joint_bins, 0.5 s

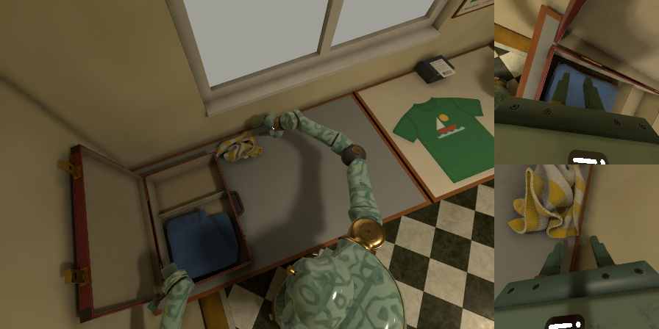R joints 98 60 -78 66 -84 50 -119, 753 -423 91, 69 35 -63, 66 3 75, 50. L joints 110 56 -75 116 117 -129 -7, 575 300 153, 39 22 -90, 89 -35 30, 26. Torso joints 141. Base. Camera 324 57 1110, 31 -27 -91, -76 -64 -7

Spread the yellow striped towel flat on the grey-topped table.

122 108 131 100 135 125 121 64 128 128 128 128 128 128 128 60 128 128 128 128
